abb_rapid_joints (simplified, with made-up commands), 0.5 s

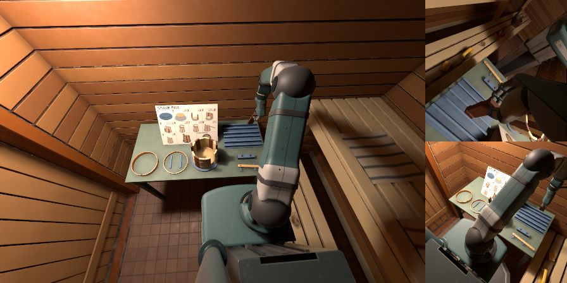R joints 14 45 81 69 164, 592 -138 1089, 38 7 -92, -92 1 -38, 7, tips 16 35 124, 24 58 125, 6 57 125. Torso joints 807. Base. Head -4 58. Camera 9 167 1744, 53 -4 -85, -7 -100 0
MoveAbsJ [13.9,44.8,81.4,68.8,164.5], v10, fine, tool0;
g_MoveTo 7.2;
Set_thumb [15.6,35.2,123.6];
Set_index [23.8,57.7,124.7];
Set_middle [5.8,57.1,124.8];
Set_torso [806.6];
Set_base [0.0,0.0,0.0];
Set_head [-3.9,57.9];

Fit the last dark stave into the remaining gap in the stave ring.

MoveAbsJ [4.0,28.4,109.5,56.9,163.4], v300, fine, tool0;
g_MoveTo 0.0;
Set_thumb [16.2,45.6,120.2];
Set_index [22.8,52.5,122.9];
Set_middle [5.5,51.8,122.6];
